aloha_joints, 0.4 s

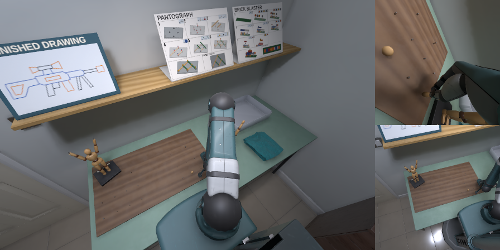R joints 33 61 136 -60 -36, 374 -215 62, -3 -40 -91, 100 -9 0, 0, tips 14 37 125, 18 49 125, 6 44 72. Torso joints 755. Base. Head -28 47. Camera 11 135 947, 61 -32 -73, -46 -89 0
[0.579, 1.071, 2.369, -1.052, -0.633, 0.00, 0.014, 0.037, 0.125, 0.018, 0.049, 0.125, 0.006, 0.044, 0.072, 0.755, 0.000, 0.000, 0.000, -0.481, 0.818]

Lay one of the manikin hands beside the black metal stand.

[0.613, 1.087, 2.347, -1.048, -0.665, 0.01, 0.015, 0.040, 0.124, 0.017, 0.051, 0.125, 0.006, 0.044, 0.073, 0.755, 0.000, 0.000, 0.000, -0.481, 0.818]
